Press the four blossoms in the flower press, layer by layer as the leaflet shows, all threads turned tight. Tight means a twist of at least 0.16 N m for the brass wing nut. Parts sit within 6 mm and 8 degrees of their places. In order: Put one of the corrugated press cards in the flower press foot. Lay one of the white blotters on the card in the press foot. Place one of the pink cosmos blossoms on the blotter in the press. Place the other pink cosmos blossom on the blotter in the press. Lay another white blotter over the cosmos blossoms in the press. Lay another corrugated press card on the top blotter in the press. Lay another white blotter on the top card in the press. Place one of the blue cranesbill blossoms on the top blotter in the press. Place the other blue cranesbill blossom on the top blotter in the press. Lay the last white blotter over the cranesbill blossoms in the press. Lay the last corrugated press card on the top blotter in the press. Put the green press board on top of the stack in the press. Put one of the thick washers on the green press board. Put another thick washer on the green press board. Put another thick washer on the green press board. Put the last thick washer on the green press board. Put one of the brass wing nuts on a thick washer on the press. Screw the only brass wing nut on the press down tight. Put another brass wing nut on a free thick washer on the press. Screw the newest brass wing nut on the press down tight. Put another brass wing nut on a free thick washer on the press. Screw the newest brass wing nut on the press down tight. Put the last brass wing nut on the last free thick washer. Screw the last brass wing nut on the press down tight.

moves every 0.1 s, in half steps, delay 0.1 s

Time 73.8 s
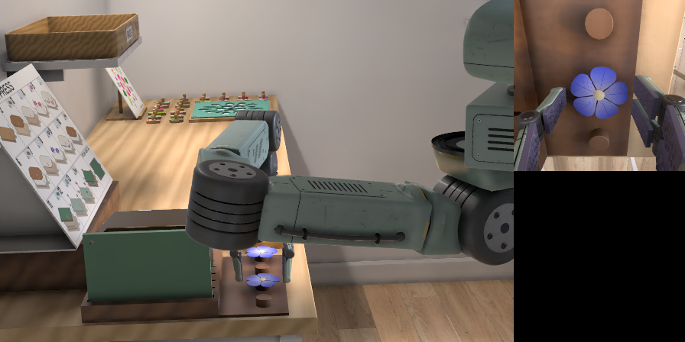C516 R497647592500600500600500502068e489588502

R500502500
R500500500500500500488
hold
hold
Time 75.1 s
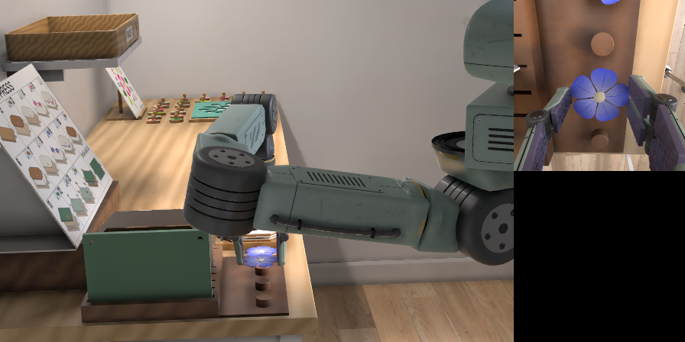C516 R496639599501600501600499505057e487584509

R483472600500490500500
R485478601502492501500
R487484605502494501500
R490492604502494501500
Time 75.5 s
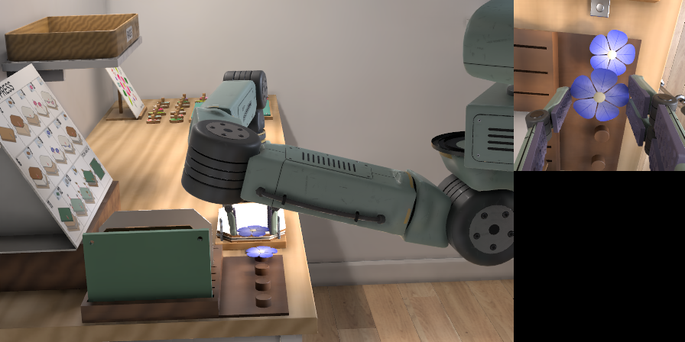C516 R492633620501600501599499512057e486580530

R491498605
R491502605503498502500
R494506605502496504500
R496506606502494504500
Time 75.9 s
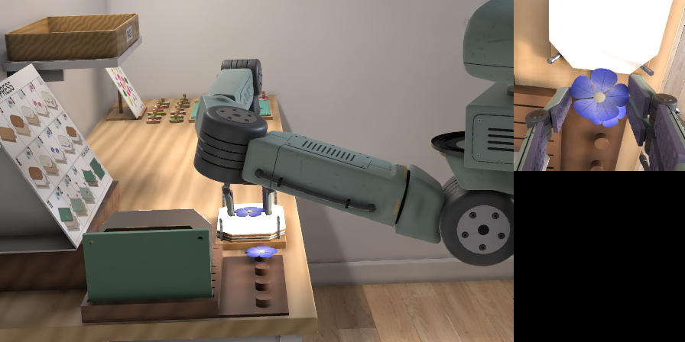C516 R490632643501600501599498514057e489580552

R497508607501494503500
R497510604502492501500
R499516598500492500500
R498520585499492502500
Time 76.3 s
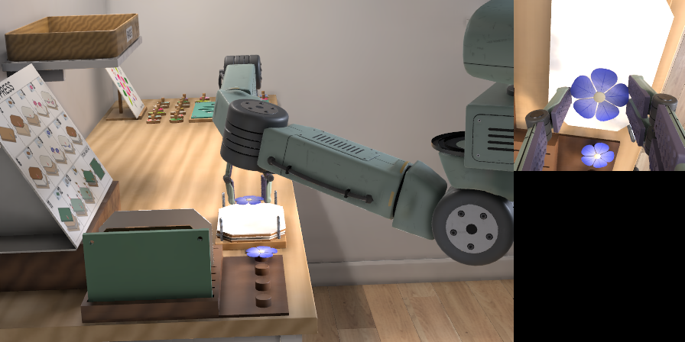C516 R490633665501600501598499519057e497582575

R498532557
R498542528
R496540509
R498530503
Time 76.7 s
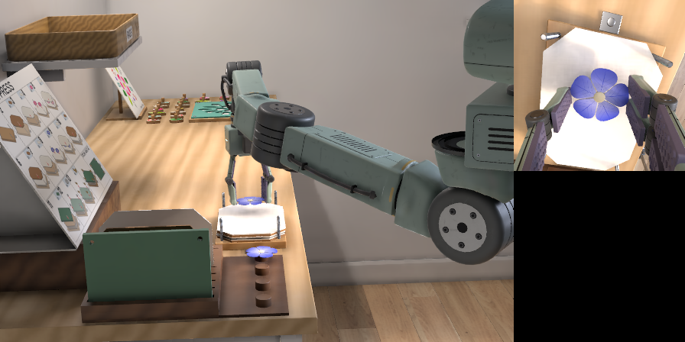C516 R490639678501600500597499523057e507587590

R500514500
hold
R500500500
hold
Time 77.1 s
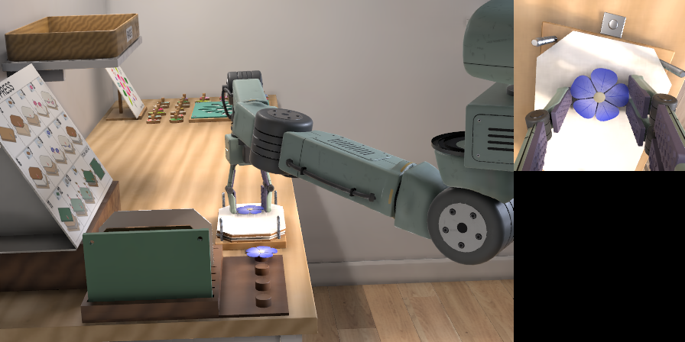C516 R490643678500600500597500523057e506589589

R500500500500500500511
hold
hold
hold
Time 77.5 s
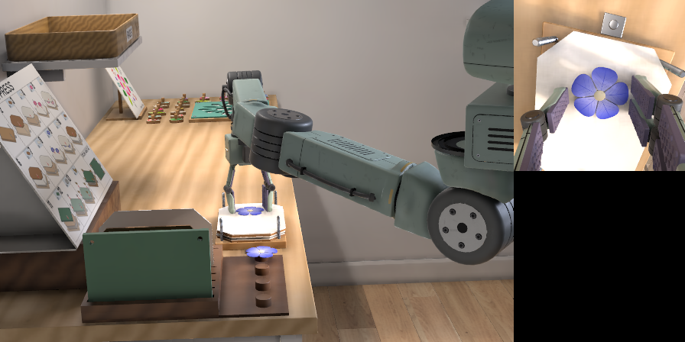C516 R490643678500600500597500523068e506589589

hold
hold
R500482500
R501466498
R504458483500506500500
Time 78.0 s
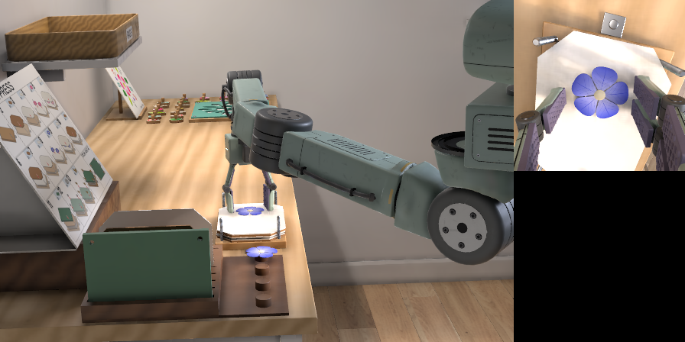C516 R489642678500600500597500523068e506588589

R505462465500512500500
R508468438500520500500
R511474416500524500500
R512482404499518502500
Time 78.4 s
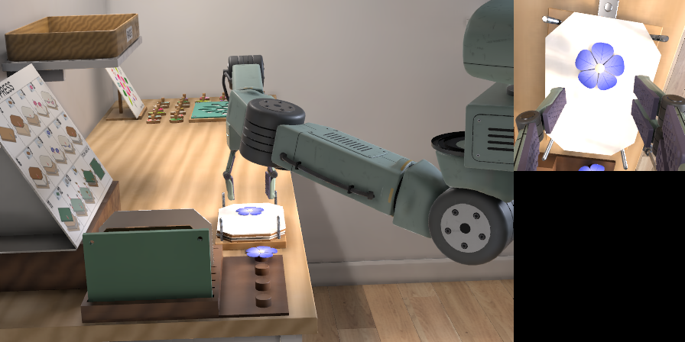C516 R491634671500600501599500515068e501583581

R510488400499510502500
R508494399500506500500
R506498398500504500500e465498399
R509506402499502497500
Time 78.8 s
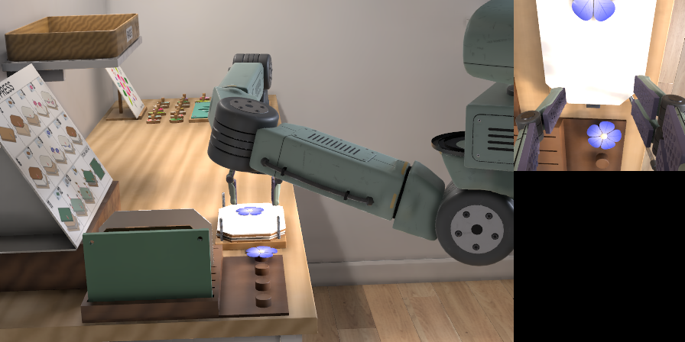C516 R493631650498600501600502505068e491579559

R511516406498502496500
R510526422
R509534441498502496500
R505536467
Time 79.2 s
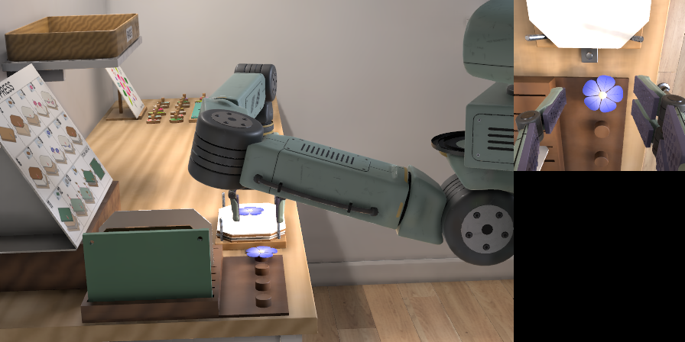C516 R495634629498600502600502503068e486581538

R503530488
R501516498
R500506500
hold
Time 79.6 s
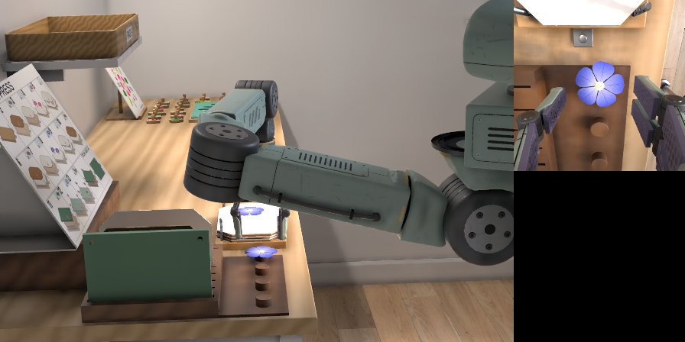C516 R496640626500600501600500502068e485583536

hold
R500516500
R500530500
R500532500
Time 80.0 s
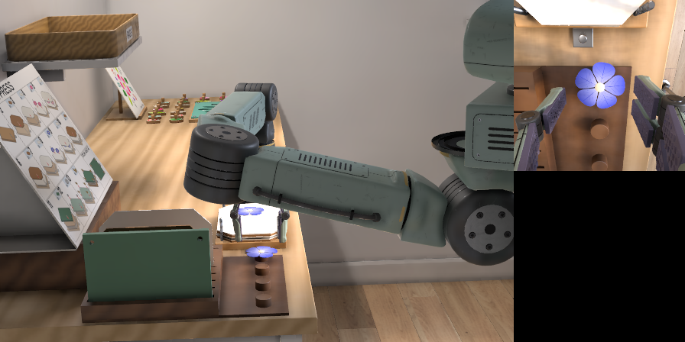C516 R496642626500600501600500502068e485583536

R500524500
R500518500
R500512500
R500506500
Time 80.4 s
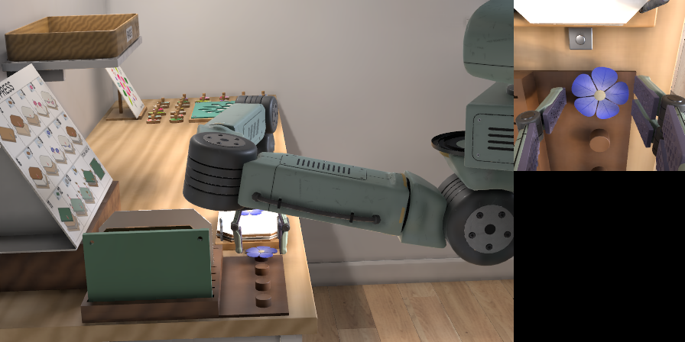C516 R496647626500600501600500502068e484586536

hold
R500500500
R500500500500500500488
hold
hold
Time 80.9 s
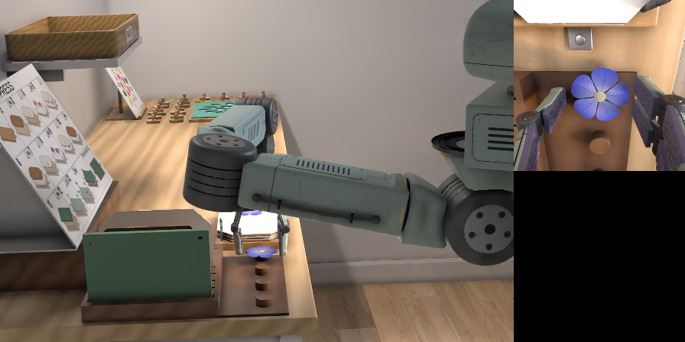C516 R496647626500600501600500502068e484586536

hold
hold
hold
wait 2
R500482500
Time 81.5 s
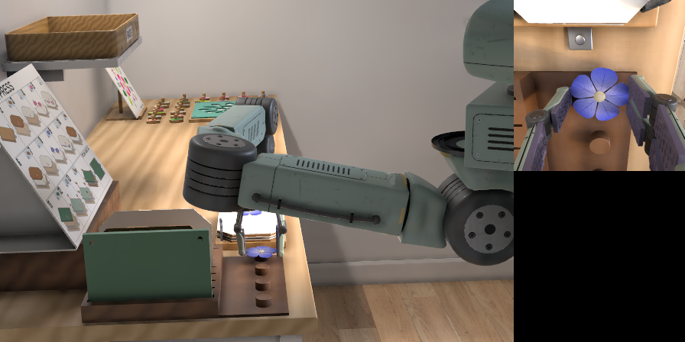C516 R496647626500600501600500502057e484586536

R499464504
R494452515498498499500
R489450531497496498500
R478448553499488497500
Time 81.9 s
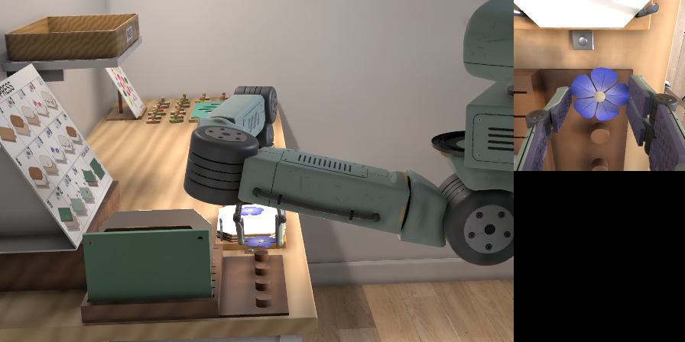C516 R495641628500600500600500503057e485583538

R472448573506480499500
R474462584507478500500
R481482589506478502500
R493512585501484503500
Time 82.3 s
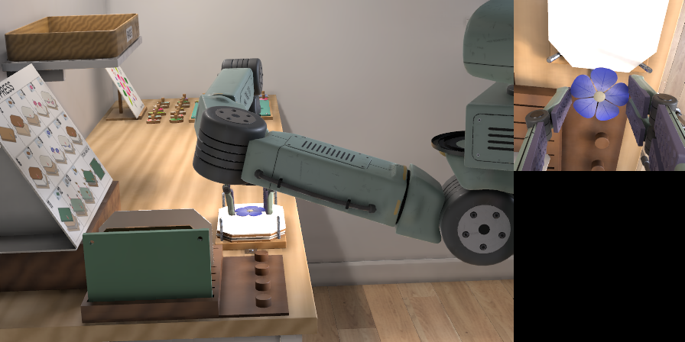C516 R490630644502600503599498517057e489580555

R504540573495490504500
R506554545
R502552518499498502500
R499542504
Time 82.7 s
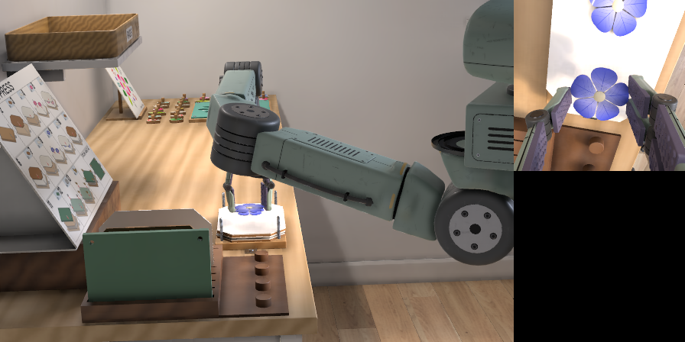C516 R490638657500600500597500523057e493584566

R502530501
R500516500
hold
hold
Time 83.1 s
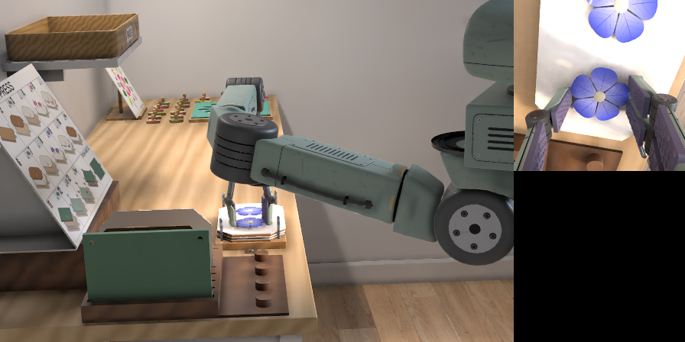C516 R490643657500600501597500524057e492586566

hold
R501500498500500500511
hold
hold
hold
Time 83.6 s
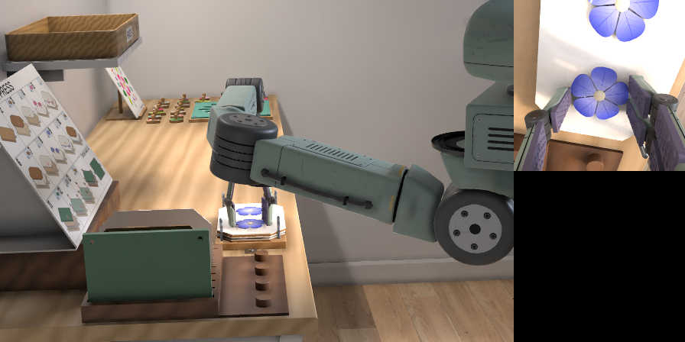C516 R490643657500600501597500524060e492586566

hold
hold
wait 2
R500480500
R497460498500504500460
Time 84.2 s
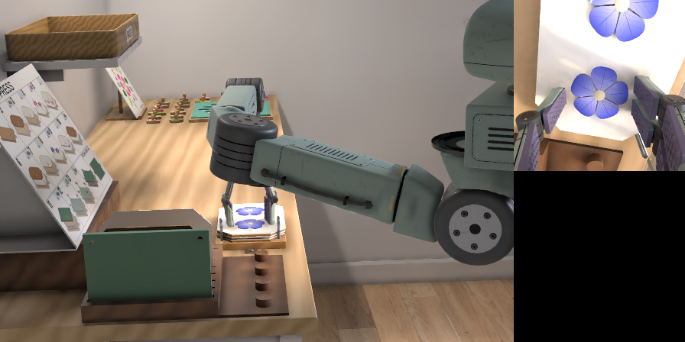C516 R490643657500600501597500524068e492586566

R491450484500516500460
R481454468497528501460
R467454449496544502460
R458452433496558502461
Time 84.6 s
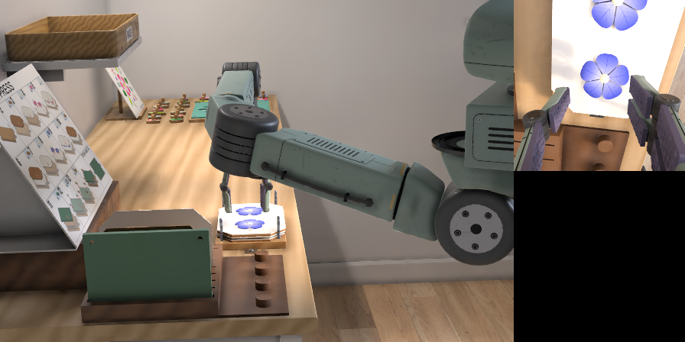C516 R488634654500600500599500513056e492581563

R452452424494568501500
R446452420494576501500
R441452419496580502500
R440454418496578502500
